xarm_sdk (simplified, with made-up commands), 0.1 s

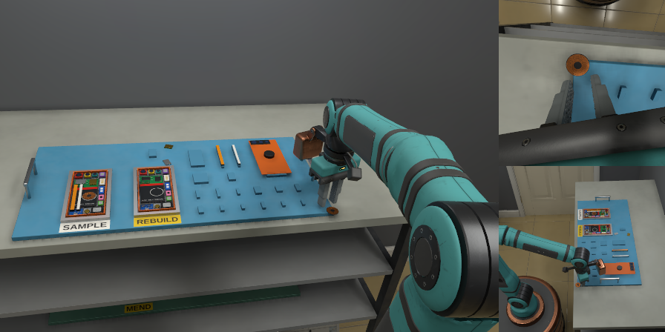R 466 -39 30, 0 0 -100, -36 93 0, 25. Camera -384 334 710, 82 -17 -55, -15 -99 8
arm.set_servo_cartesian([465.7, -39.5, 30.0, 179.7, 0.1, -158.9])
arm.set_gripper_position(193)

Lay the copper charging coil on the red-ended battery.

arm.set_servo_cartesian([459.1, -42.4, 36.0, 179.7, 0.0, -151.4])
arm.set_gripper_position(289)
